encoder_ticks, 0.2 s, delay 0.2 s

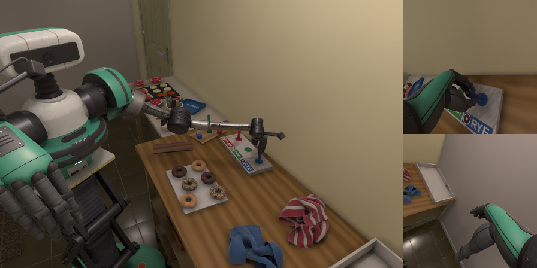R joints -5 132 36 100 117 -71 33, 448 -262 537, 0 0 -100, 100 0 0, 96, tips 15 -12 123, 21 106 124, 4 106 125, -13 107 122, -28 104 102. L joints 47 35 -4 45 -10 -85 77, 512 625 92, -1 2 -100, 14 -99 -2, 10, tips 15 -34 125, 24 -60 126, 6 -59 126, -10 -40 66, -21 -39 60. Torso joints 372. Base. Camera 785 -367 841, -44 71 -55, 85 53 0
1988,3547,2456,3189,3380,1241,2426,96,15,-12,123,21,106,124,4,106,125,-13,107,122,-28,104,102,2581,2441,1999,2558,1931,1077,2922,10,15,-34,125,24,-60,126,6,-59,126,-10,-40,66,-21,-39,60,372,0,0,2048

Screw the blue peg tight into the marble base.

1987,3547,2456,3188,3380,1241,2425,96,15,-12,123,21,106,124,4,106,125,-13,107,122,-28,104,102,2378,2535,2060,2781,2169,1238,2550,0,16,-47,120,22,-56,124,6,-52,122,-10,-40,63,-20,-39,57,372,0,0,2048
